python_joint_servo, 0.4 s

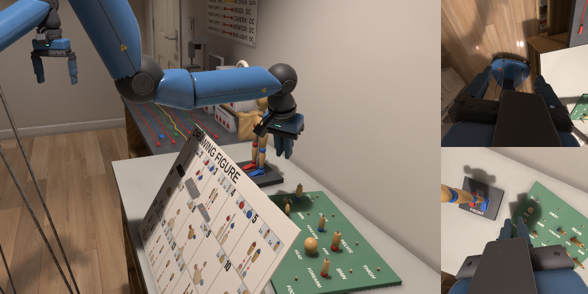R joints 70 15 78 12 -78 -37, 295 -681 936, 28 -18 -94, -56 -83 0, 14. L joints -25 23 93 0 -115 25, 512 13 1061, 0 0 -100, 0 -100 0, 94. Torso joints 840. Base. Camera -553 -503 1325, 91 0 -41, 1 -100 3
right.servo_j([1.225, 0.267, 1.366, 0.206, -1.362, -0.651])
right.gripper.move(0.014)
left.servo_j([-0.438, 0.394, 1.615, 0.001, -2.007, 0.438])
left.gripper.move(0.094)
torso.move(0.840)
base.move(0.000, 0.000, 0.000)

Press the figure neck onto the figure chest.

right.servo_j([1.291, 0.365, 1.020, 0.229, -1.228, -0.980])
